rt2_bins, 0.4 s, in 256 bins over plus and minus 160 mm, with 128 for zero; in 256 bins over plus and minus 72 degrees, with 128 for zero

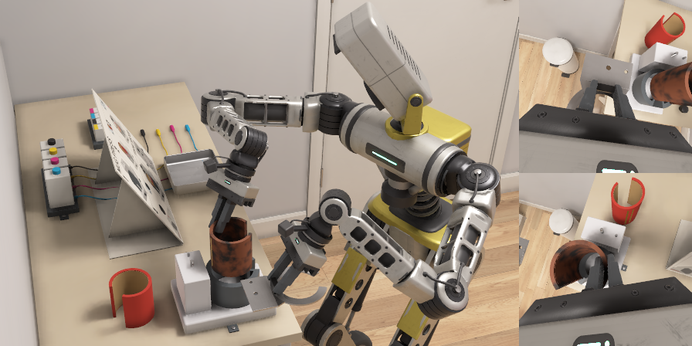R 501 -160 203, 53 3 -85, 7 -100 0, 9. L 533 71 205, 51 -25 -82, -44 -90 0, 29. Base. Camera 1419 961 1355, -56 -60 -57, -73 68 1

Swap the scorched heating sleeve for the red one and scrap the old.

0 93 75 140 128 128 115 254 128 128 128 128 128 128 255 128 128 128
